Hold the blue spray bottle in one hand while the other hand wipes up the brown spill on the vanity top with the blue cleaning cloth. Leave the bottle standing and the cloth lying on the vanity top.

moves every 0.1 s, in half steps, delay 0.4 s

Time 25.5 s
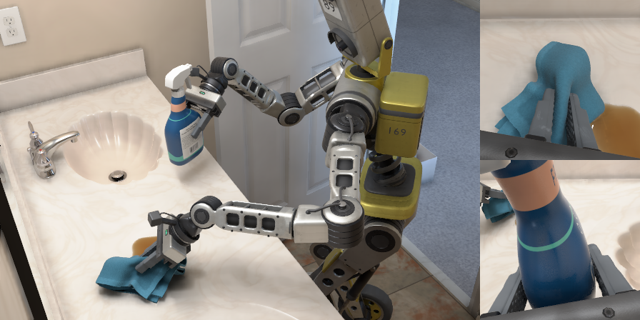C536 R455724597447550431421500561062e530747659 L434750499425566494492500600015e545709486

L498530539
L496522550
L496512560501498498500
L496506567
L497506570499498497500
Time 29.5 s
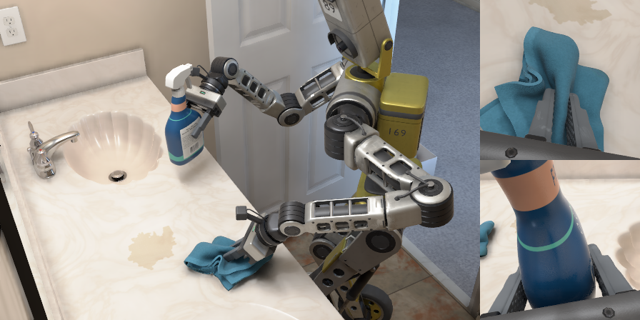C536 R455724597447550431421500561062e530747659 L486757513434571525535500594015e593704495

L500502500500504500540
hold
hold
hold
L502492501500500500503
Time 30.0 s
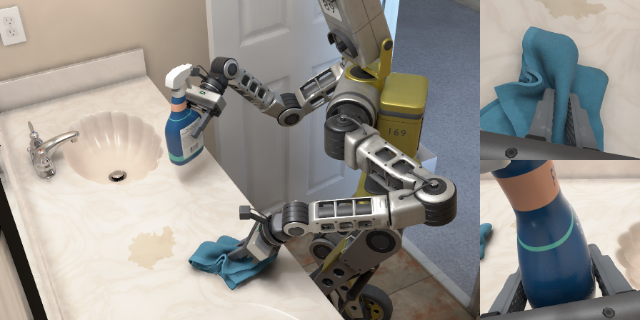C536 R455724597447550431421500561062e530747659 L487757514434571526536500593018e594704495

L503480499
L507460497500500500508
L509438497
L501424510500502500500
L484422528502504501500e485488490
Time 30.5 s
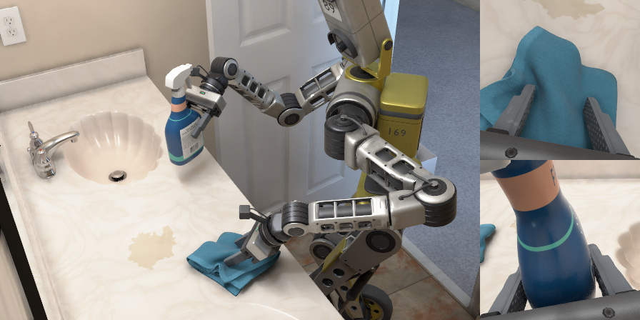C536 R455724597447550431421500561062e530747659 L487755514434571526537500593057e594704495

L465428549502506504500e464488478
L452434564502508504500e441478470
L449440577502510504500e426480467
L450440582502510504500
L455442585501508506500
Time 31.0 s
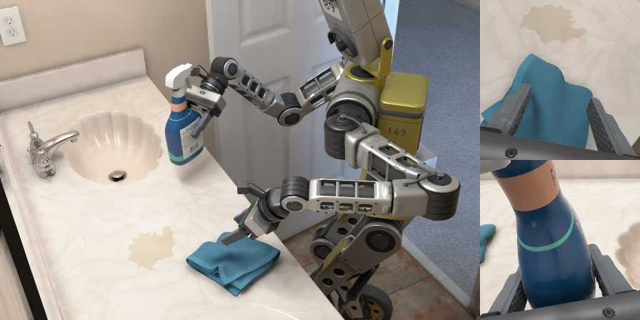C536 R455724597447549431421500561062e530747659 L484736519434570528539500592065e592700494

L460442589501508506500
L464440589502508504500
L471442591502508504500
L475442592504508505500e382520496
L478440594504510505500
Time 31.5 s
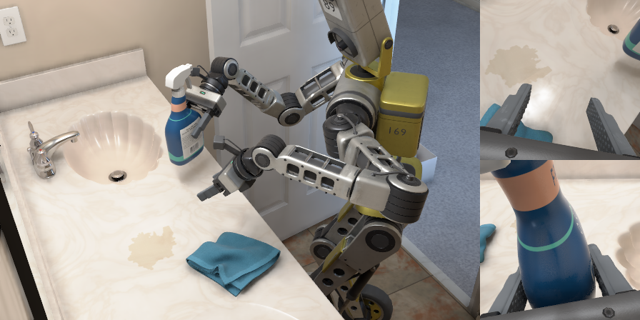C536 R455724597447550431421500561062e530747659 L472721541435568534547500588065e570695487

L486438594502510504500
L492438595502510504500
L496438593504510505500
L500438589502510504500
L503446574502508504500
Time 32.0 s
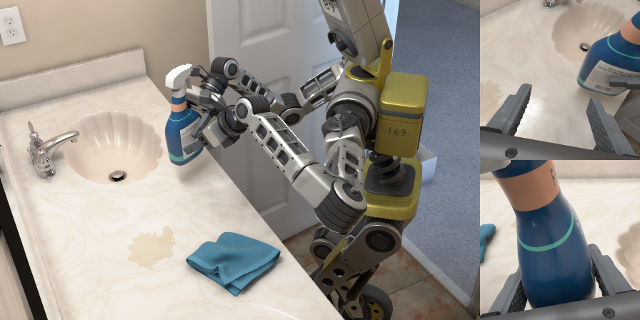C536 R455724597447550431421500561062e530747659 L465705566436565541554500584065e535701488

L505462554
L504480529501502503500
L502492511
L501498503500502500500
hold
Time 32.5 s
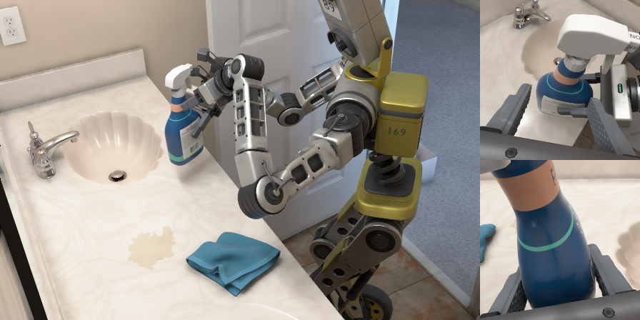C536 R455724597447550431421500561062e530747659 L465690586437562547560500580065e503705507

hold
hold
hold
L501500498
hold
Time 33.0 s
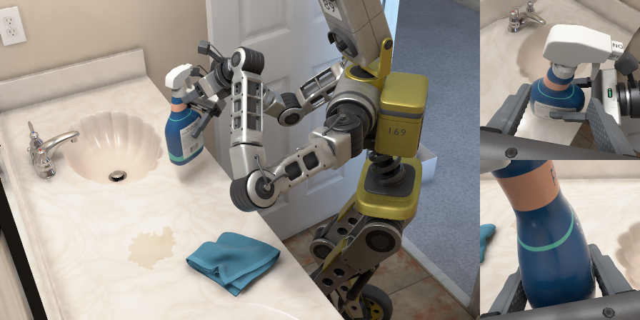C536 R455724597447550431421500561062e530747659 L465689588437562548561500580065e501705509

hold
hold
L495506504
L486516510
L472528520
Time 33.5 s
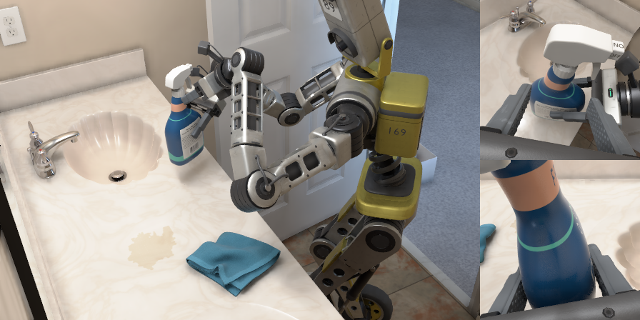C536 R455724597447550431421500561062e530747659 L465690587437562548561500580065e501705509

L459538528500500500497e492514509
L452544533
L452546533500498500496
L459538528
L471528522
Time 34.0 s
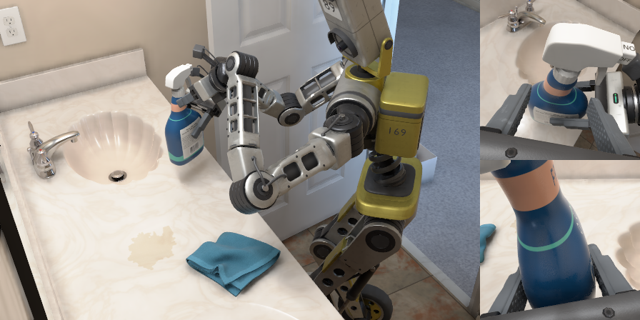C536 R455724597447550431421500561062e530747659 L459695591438562548561500580062e500707510

L484516513
L492510509
hold
hold
hold
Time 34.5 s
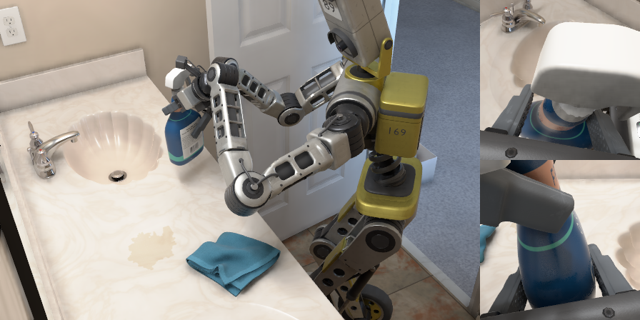C536 R455724597447550431421500561062e530747659 L450704598437562547560500580058e497712515

L501498498502500501492
L500500500
L500500500500500500492
hold
L503498499500500500492
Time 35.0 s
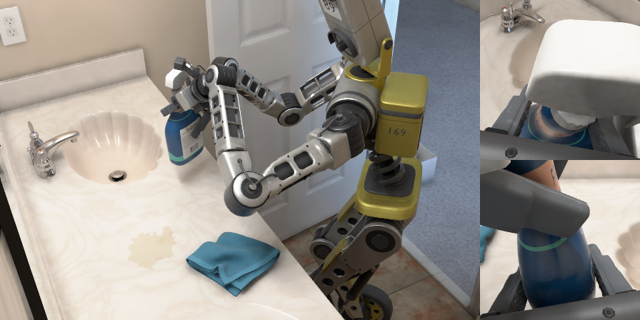C536 R455724597447550431421500561062e530747659 L449705598437562547560500580051e497712515

hold
R502496501499500502500
L500500500
hold
hold
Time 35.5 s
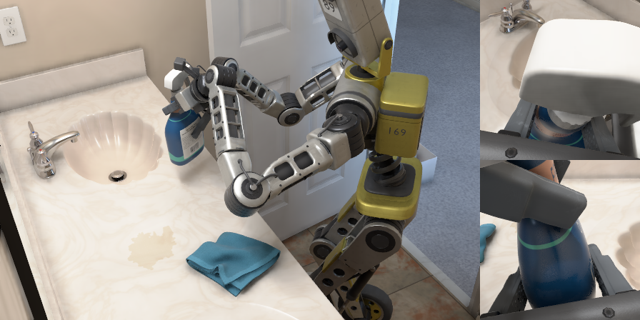C536 R455724597447550431421500561062e530747659 L449705598437562547560500580044e497712515

hold
R502494501499500502529
hold
hold
hold
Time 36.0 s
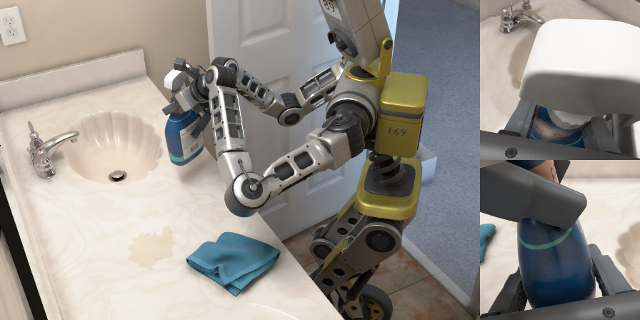C536 R455724597447550431421500561062e530747659 L449705599437562548560500580044e497712515

R504502505
R509500511
R519498522 L499494497500498500500
R529494539 L496492492500494500500
R538492552e512518537 L487492484500484500500
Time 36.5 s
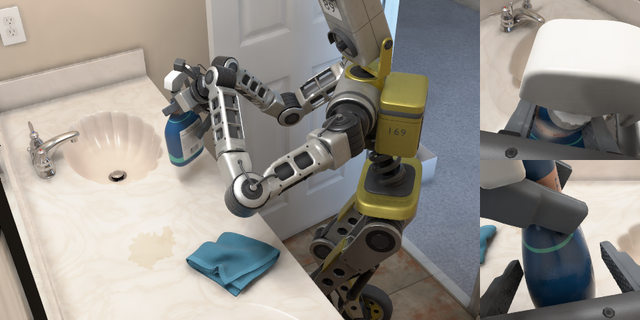C536 R455723597447549431421500561091e530747659 L449706599437562547560500580044e497712515

R545490559 L477492473500474500500
R548488561500498500505 L470494466500468500500
R548480561 L468494462500464500500
R547474560501500498512 L468496462500462500500
R543466558 L468496462500462500500
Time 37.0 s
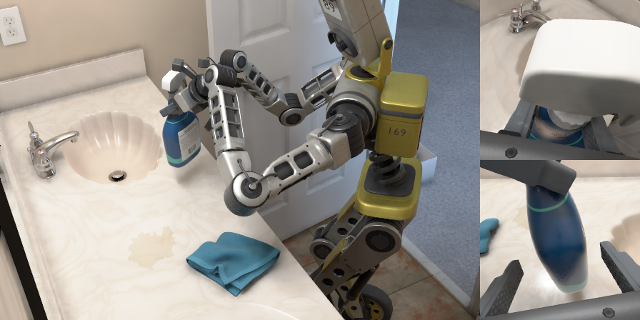C536 R463722608447549431421500561091e533751666 L446705595432562540551500586044e496712515

R535468545500500500504 L469500460500464500500
R523476530 L469502460500464500500
R513488516 L469504460500462500500
R507494507 L469504460500462500500
L471508461501464498500
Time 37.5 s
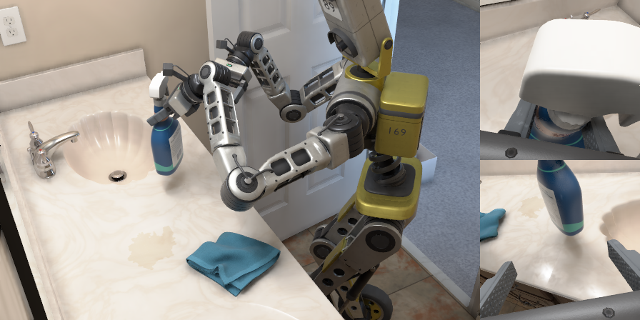C536 R475715623447549431421500561110e534752673 L436705585423562514519501598044e494710518

R500498500 L472510459501464498500e491494513
R500500500 L472512462500462500500e492484512
L472512462500462500500e493482510
L474514463500464500500e492480512
L476520464498466499500e491482513
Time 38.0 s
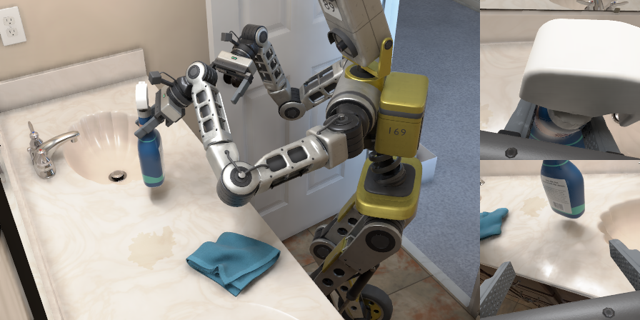C536 R477713625447549431421500561110e534752675 L427709574423562487484502599044e492710523

Re500498500 L480528472500472500500e494484508
Re500502500 L489540483501482498500e502488497
L497544491501492498500e504492493
L502534497
L503518499
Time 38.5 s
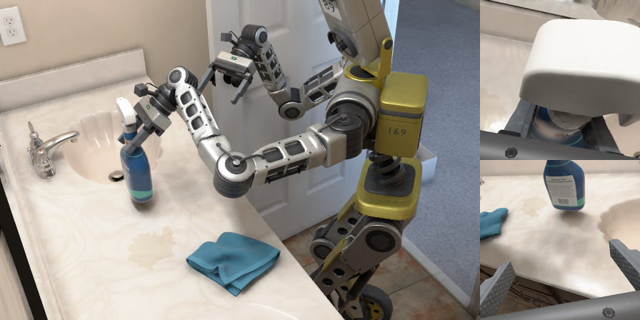C536 R476713625447549431421500561110e534751675 L420715564431562462454503589044e490705526

L503508502
L503504502
hold
hold
L500504500502500501520
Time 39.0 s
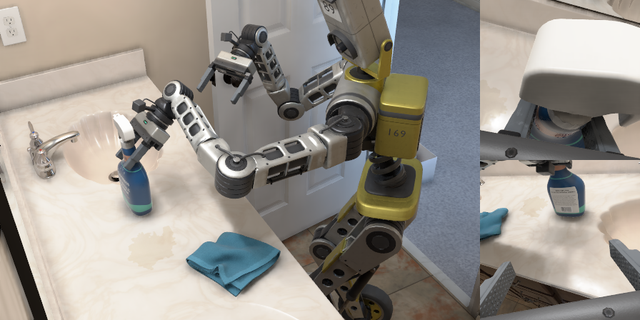C536 R477713625447549431421500561110e534752674 L419723563433563460451503587044e491705524

hold
hold
hold
L502500501
L508498506
